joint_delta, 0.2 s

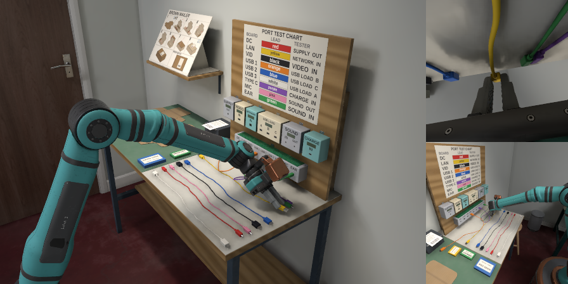R joints 10 20 99 -64 61 108, 819 -314 34, 8 -81 -58, 99 10 0, 14. Base. Camera -30 -951 781, 58 68 -44, 76 -65 -1

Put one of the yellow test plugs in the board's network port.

R484461519490439438486 B500500500
